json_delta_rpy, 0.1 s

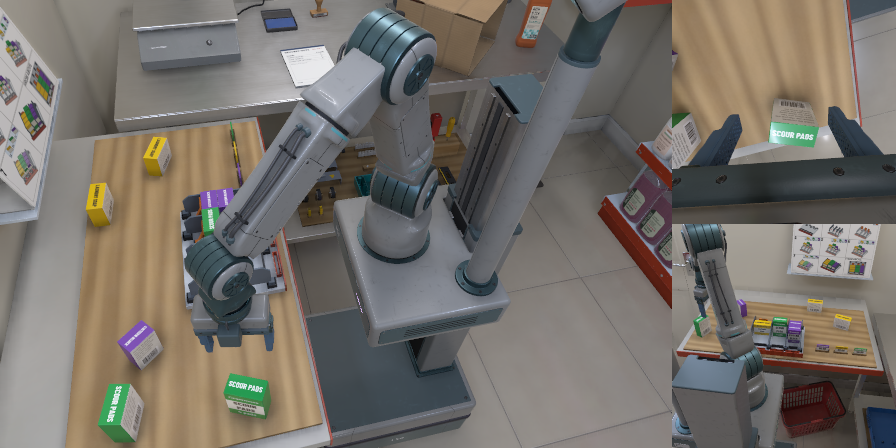R 421 247 159, -1 0 -100, -98 19 1, 88. Base. Camera 379 640 918, -18 -62 -77, -97 23 4

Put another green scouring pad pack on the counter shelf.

{"arm": {"position": {"x": 0.0, "y": 14.8, "z": -6.5}, "rotation": {"roll": 0.2, "pitch": -0.2, "yaw": -3.2}}}
